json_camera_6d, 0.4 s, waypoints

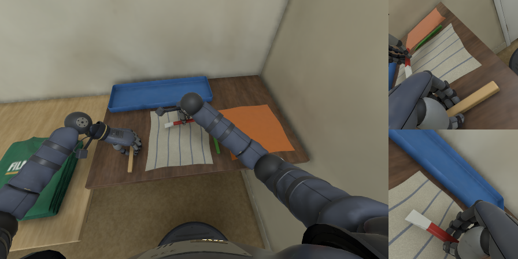R -49 -42 715, 0 60 80, -26 -78 58, 10, tips 15 33 125, 21 58 126, 4 59 125, -13 58 121, -28 54 109. L -262 95 664, 0 60 80, -99 13 -9, 17, tips 15 -30 124, 21 -61 125, 4 -62 125, -12 -63 122, -28 -65 109. Base. Head -5 53. Camera 605, 0 -60 -80
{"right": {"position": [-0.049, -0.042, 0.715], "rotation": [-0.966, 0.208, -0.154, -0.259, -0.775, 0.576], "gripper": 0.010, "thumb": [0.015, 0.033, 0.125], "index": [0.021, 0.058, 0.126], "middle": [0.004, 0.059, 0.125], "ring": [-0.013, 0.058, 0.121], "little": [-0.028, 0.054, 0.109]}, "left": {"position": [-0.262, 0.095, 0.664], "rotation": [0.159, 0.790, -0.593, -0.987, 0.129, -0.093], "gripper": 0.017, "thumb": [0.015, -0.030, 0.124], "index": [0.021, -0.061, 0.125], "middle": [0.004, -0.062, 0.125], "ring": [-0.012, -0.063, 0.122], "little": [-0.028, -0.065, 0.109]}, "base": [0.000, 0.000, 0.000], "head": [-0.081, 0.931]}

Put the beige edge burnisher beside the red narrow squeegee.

{"right": {"position": [-0.071, -0.020, 0.730], "rotation": [-0.995, 0.078, -0.059, -0.097, -0.798, 0.594], "gripper": 0.000, "thumb": [0.015, 0.050, 0.120], "index": [0.020, 0.047, 0.122], "middle": [0.004, 0.055, 0.124], "ring": [-0.013, 0.057, 0.121], "little": [-0.028, 0.054, 0.109]}, "left": {"position": [-0.262, 0.095, 0.664], "rotation": [0.159, 0.790, -0.592, -0.987, 0.129, -0.093], "gripper": 0.000, "thumb": [0.016, -0.037, 0.123], "index": [0.021, -0.057, 0.124], "middle": [0.004, -0.059, 0.125], "ring": [-0.012, -0.054, 0.122], "little": [-0.027, -0.057, 0.109]}, "base": [0.000, 0.000, 0.000], "head": [-0.081, 0.930]}
